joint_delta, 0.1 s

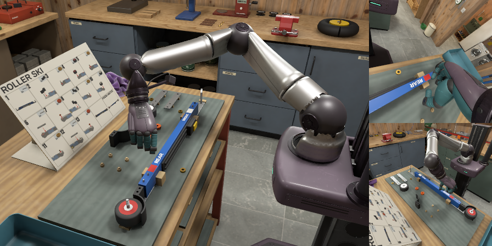R joints 35 70 81 81 -32 80 -87, 507 138 110, 1 0 -100, -59 81 0, 18, tips 17 22 106, 17 67 107, 6 44 74, -10 40 65, -21 39 59. Torso joints 680. Base. Camera 176 784 676, 27 -79 -55, -94 -33 1

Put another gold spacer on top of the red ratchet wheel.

R583501491502503518471497t500503501i500500501m500500501r500499500l500500500 B500500500
